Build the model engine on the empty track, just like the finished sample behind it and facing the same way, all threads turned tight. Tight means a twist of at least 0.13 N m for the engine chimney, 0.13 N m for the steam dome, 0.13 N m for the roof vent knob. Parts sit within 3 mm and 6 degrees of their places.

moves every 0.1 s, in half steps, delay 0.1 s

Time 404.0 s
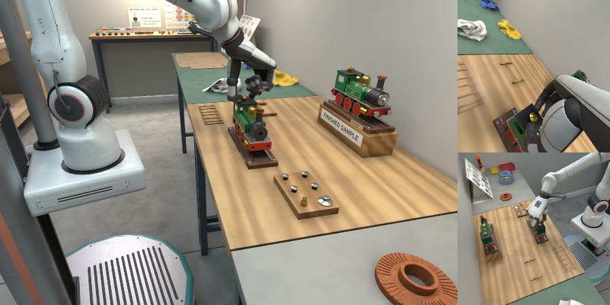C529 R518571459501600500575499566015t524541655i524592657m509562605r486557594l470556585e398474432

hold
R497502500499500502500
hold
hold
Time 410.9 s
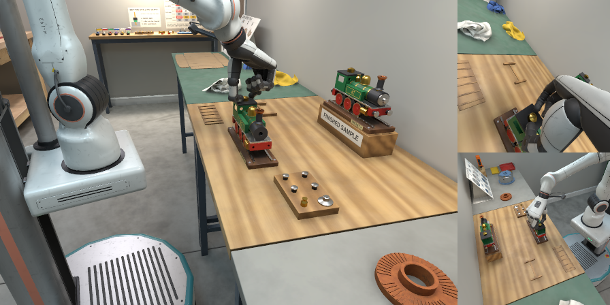C529 R518571459500600500573500568014t525541655i524592656m509561605r486557594l470555585e399474432

Rt500504500i501495500
hold
R498504499t500504500i501495500
Rt500498500i500496501
Ri500496501
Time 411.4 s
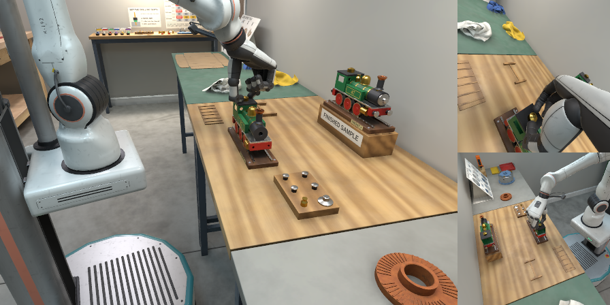C529 R517571459500600500573500568009t525544655i525588656m509561605r486557594l470555585e399474432

R500502500i500496501
Ri500496501
R498502499500502500500t500505499i500498499m500501500
R497502497500508500500t501511496i501493496m500500496r500500496l501501497
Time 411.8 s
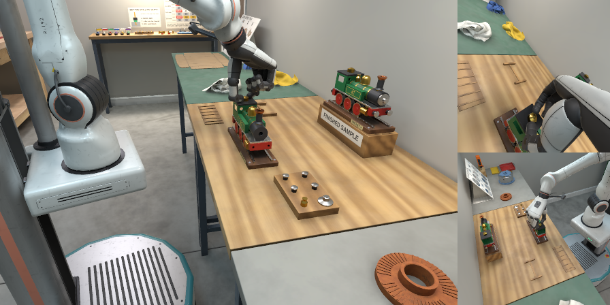C529 R518571459500600500573500568009t524542655i526583657m509561605r486557594l470555585e399474432

R497502497500516500500t501516493i502488493m500500495l501501496
R498502499500522500500t502516494i503486493m500500495r500500496
R498500499500526500500i503485493m500500495r500500496l501501496
R498500499498526499500m500500496r500500496
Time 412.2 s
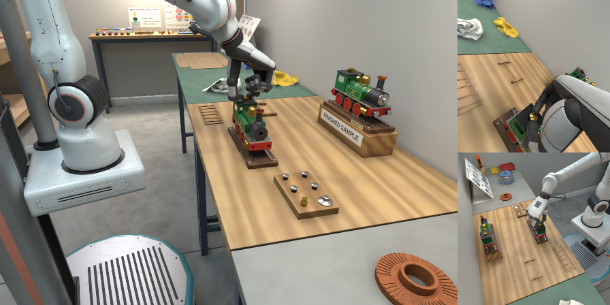C529 R517572459500600500580500559005t523546653i526583655m509562600r486557590l470556581e397474431

R498502499498524499500t503515494m500500496r500501496l501501497
R498502499500522500500m500500496r500501496l500501497
R498502499500522500500t504515494m500500496r500501496l500501497
R498502499498518499500t505515494m500500496r500501496l500501497
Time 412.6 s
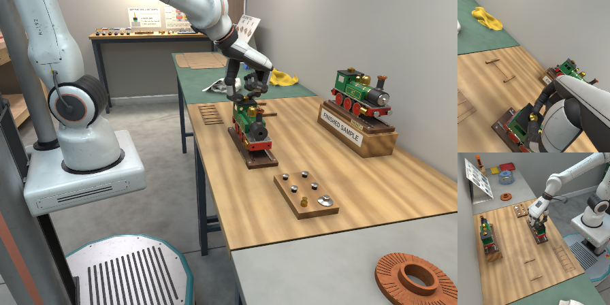C529 R517571459500600500590500544004t522546654i526583656m509562595r486558585l470558577e393475431

R498502499497514500500
Rm500502497r499502498l500501498
R498502499500502500500
hold
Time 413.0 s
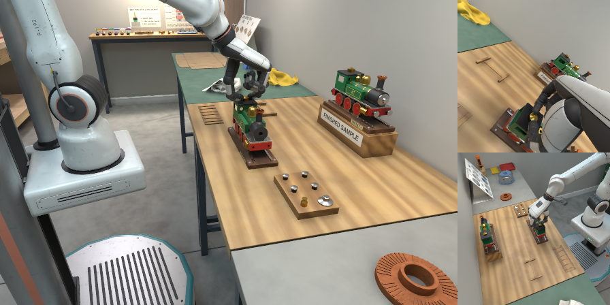C529 R517571458500600500594500534005t522546654i526582656m509562590r486559581l469559573e391475430

Rt506515494r500501499l500500499
hold
hold
hold
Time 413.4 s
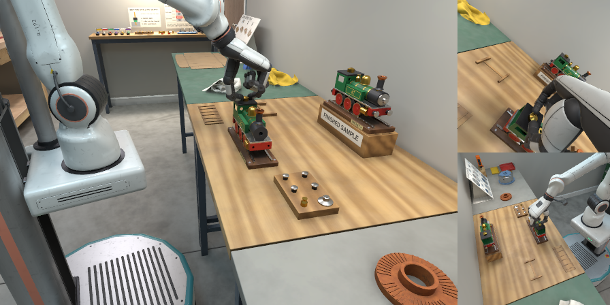C529 R517571458500600500594500534005t522546654i526582656m509564589r486561580l469559572e391475430

hold
hold
R497502500500506500500
R497502500500510500500
R497502500500514500500
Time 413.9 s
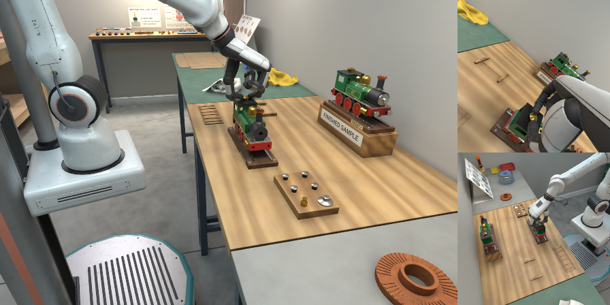C529 R517571458500600500595500531005t522546654i526583656m509564589r486561580l469559572e391475430

R498502499500518500500
R498502499500516500500
R497502500500512500500t507515494i502486493
hold
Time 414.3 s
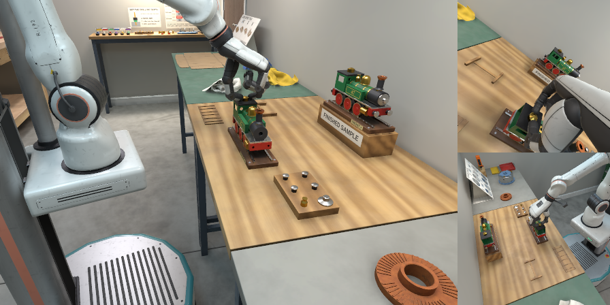C529 R517571458500600500598500521005t522546654i526582656m509564589r486561580l469559572e390475429

hold
R499502502499502502500
hold
hold
